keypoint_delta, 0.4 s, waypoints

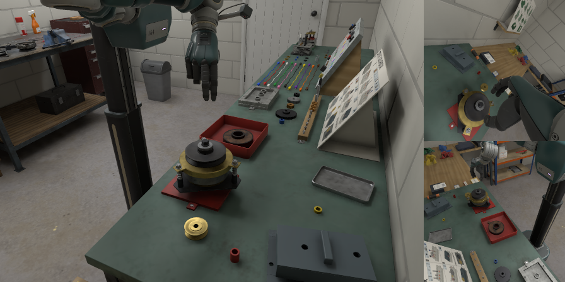R -9 251 676, 0 100 0, -5 0 -100, 52, tips 15 14 124, 24 80 126, 7 80 125, -10 41 66, -22 39 59. Base. Camera 534, -1 51 86, 100 2 0

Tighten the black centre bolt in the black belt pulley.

done
